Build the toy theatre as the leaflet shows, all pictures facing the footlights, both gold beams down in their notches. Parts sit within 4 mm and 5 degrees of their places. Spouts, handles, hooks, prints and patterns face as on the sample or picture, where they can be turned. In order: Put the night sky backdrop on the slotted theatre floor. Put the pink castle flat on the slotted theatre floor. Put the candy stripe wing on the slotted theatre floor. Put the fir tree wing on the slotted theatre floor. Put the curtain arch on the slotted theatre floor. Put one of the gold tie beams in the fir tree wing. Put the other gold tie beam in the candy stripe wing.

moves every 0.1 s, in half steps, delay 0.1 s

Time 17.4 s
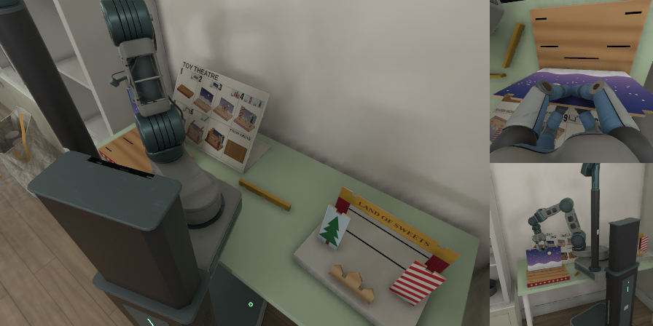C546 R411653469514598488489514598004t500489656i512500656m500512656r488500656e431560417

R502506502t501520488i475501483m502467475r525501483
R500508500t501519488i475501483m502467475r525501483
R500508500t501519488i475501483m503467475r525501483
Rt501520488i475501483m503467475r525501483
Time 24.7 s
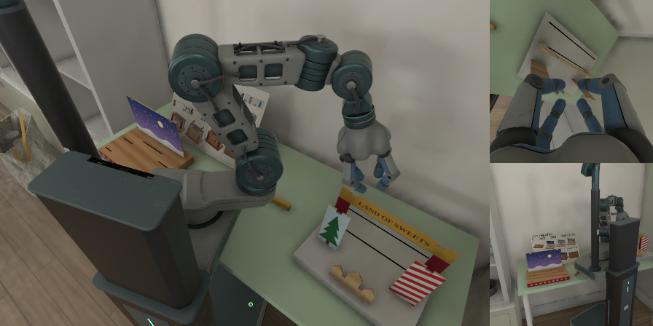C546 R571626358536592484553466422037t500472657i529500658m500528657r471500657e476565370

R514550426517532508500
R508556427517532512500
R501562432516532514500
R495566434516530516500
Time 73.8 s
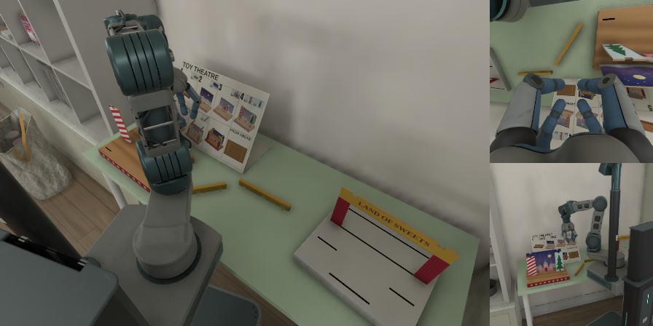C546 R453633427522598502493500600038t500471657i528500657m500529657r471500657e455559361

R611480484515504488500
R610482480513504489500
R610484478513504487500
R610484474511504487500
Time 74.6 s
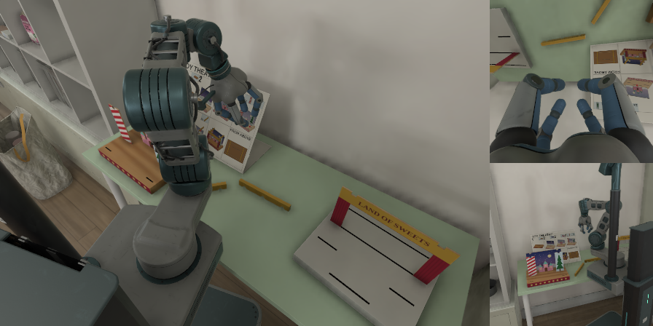C546 R497625419536592516496484599038t500471657i528500657m500529657r471500657e466564342

R599494447495504490500
R596498443491504493500
R594500439489504493500
R594504437487502495500e514492496
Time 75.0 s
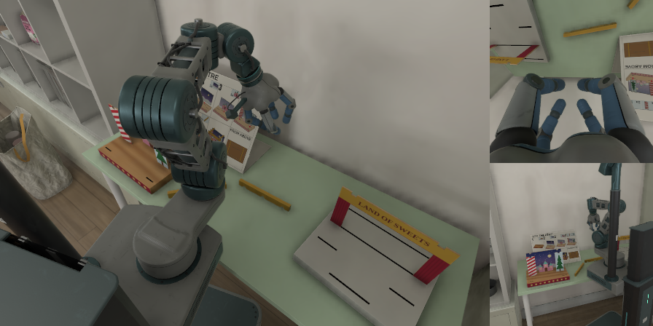C546 R522623407543590512497488599038t500471657i528500657m500529657r471500657e467565338

R590508436488502497500e518490498
R589510434488502499500
R589514434488502503500
R587518434487502505500
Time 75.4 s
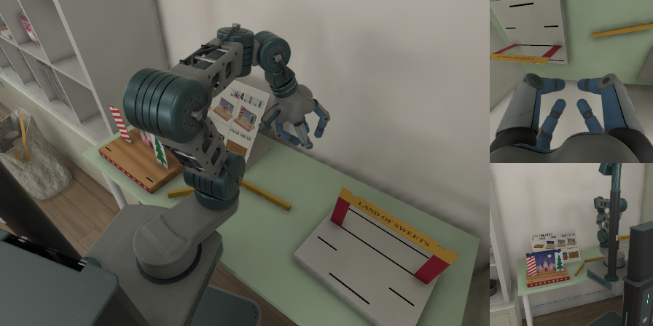C546 R542625393544590503498497600038t500471657i528500657m500529657r471500657e470563338

R589522432489502507500
R587524432489500509500
R585526432491500511500
R585528432491500513500
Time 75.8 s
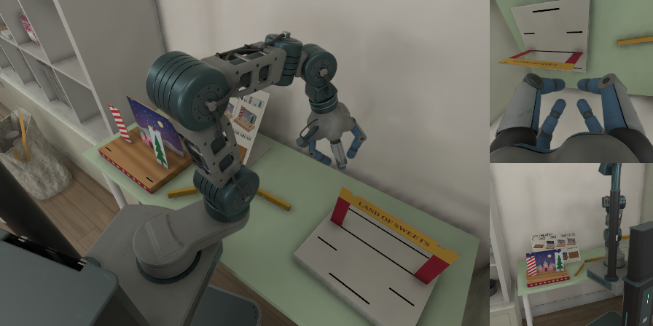C546 R560630378538592494499506600038t500471657i528500657m500529657r471500657e479559342

R585530432492500515500
R585530432492500517500
R579530435494502519500
R572528440496502519500
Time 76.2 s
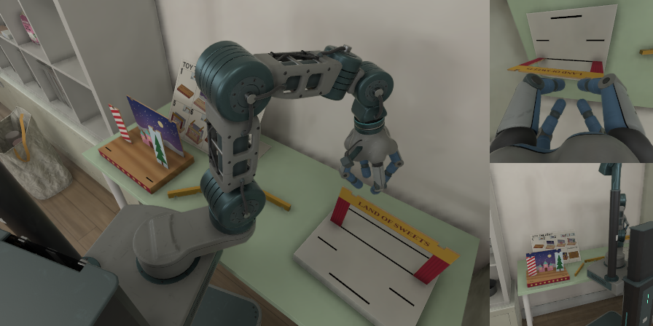C546 R579636364527596488498513599038t500471657i528500657m500529657r471500657e497558346

R552520456498500514500
R531512472499500508500
R513504489
hold
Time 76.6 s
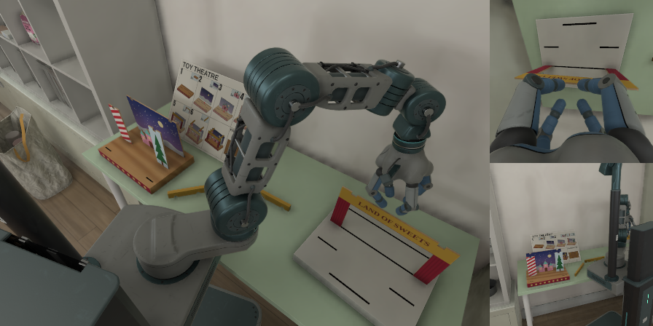C546 R590641354515598486497515599038t500471657i528500657m500529657r471500657e513561347

R500500500
R500500500500500500500
hold
hold
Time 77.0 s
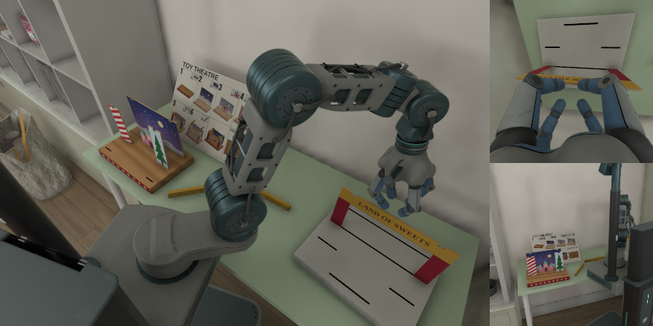C546 R591641353515598486497515599038t500471657i528500657m500529657r471500657e513561347

R500512498t500504500i496500500m500496500r504500500
R502526496
R506536495t500504500i496500500m500496500r504500500
R505542493t500504500i496500500m500496500r505500500
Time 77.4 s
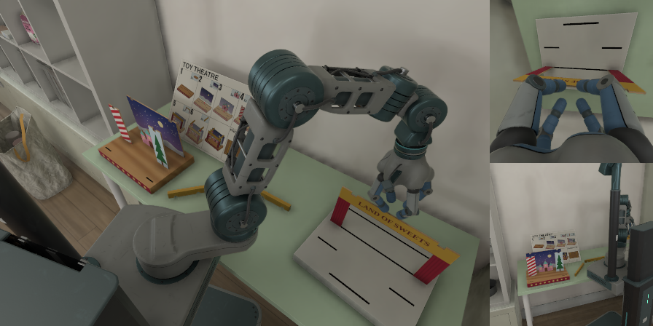C546 R591644353515598486497515599032t500475657i525500657m500526657r474500657e514561347

R505544493t500504500i496500500m500496500
R505544493t500504500i496500500m500496500r505500500
R506538495t500504500i496500500m500496500r505500500
R506530495t500504500i496500500m500496500r505500500
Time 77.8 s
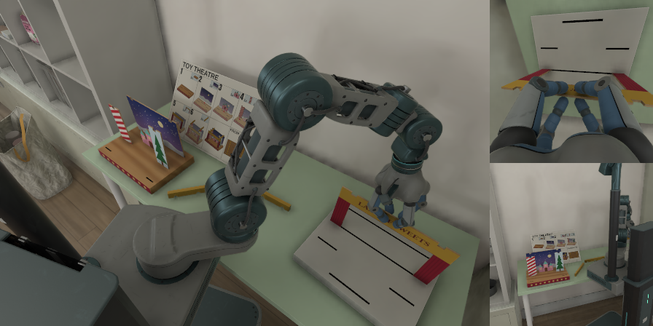C546 R592654351515598486497515599023t500479657i521500657m500521657r479500657e518563347

R502516498t500504500i496500500m500496500r505500500
Rt500504500i496500500m500496500r505500500
Rt500504500i496500500m500496500r505500500
Rt500504500i496500500m500496500r505500500
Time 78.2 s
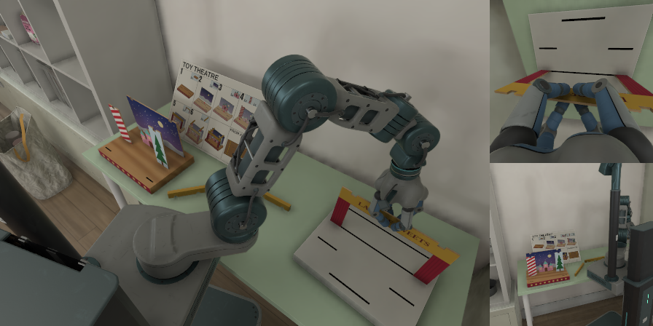C546 R593657351515598486497515599013t500484657i516500657m500517657r485500658e519563347

Rt500499500i496500500m500496500r500500499
Rt500501500i499500500m500499500r502500499
Rt500509496i488500494m500489494r514500493
Rt500517491i477500486m500478486r526500485
R500498500t500521487i469500478m500470479r532500478
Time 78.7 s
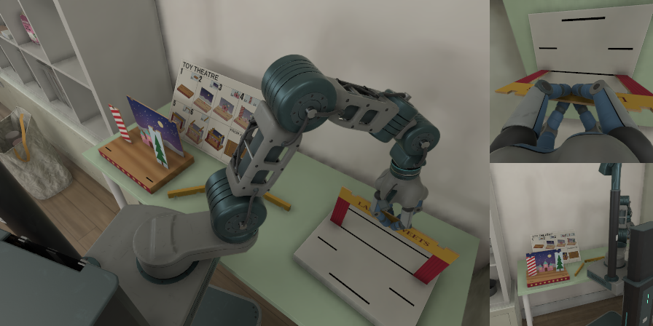C546 R593657351515598486497515599007t500487657i513500657m500513657r487500657e519563347

R500486500i471500479m500472480
R500470500m500473481
R496454502i472500480
R489442507502500498500
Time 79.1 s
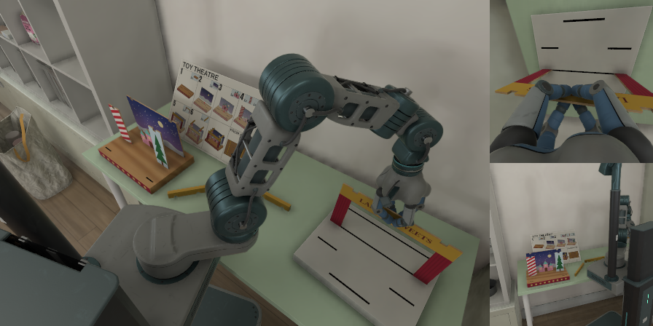C546 R593653351515598486497515599005t500488656i512500656m500512656r489500657e518563347

R466432518505498491500
R441428531511496487500
R424432538514496484500
R418442541514496484500e388490466
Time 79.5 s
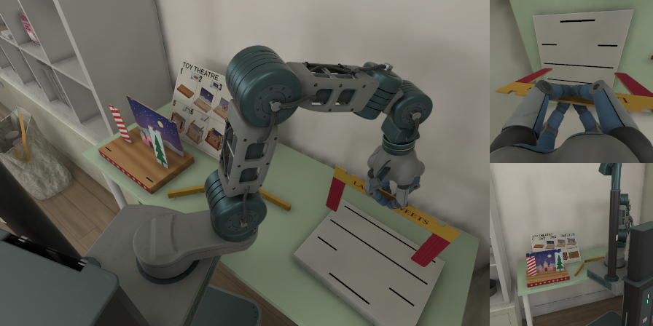C546 R584638356523597492496509599005t500488656i512500656m500512656r489500657e505559344

R414450544515496486500
R410452546517496488500
R409456548517494488500
R406460546517494490500
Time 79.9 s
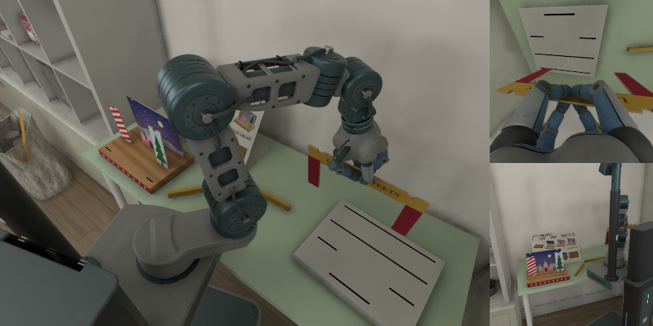C546 R566627365534594504493498600005t500488656i512500656m500512656r489500657e481559336

R406462546517496492500
R406464546516494496500
R407468548516494498500
R405470549516494500500
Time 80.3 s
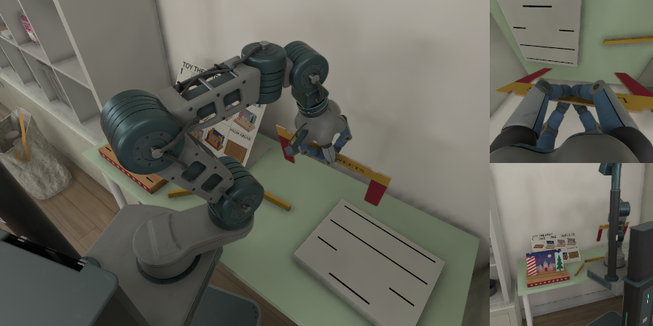C546 R546619375539590516489487599005t500488656i512500656m500512656r489500657e462568327

R404472547517494504500
R402474545515494506500
R402476545513492511500
R400476545513492513500
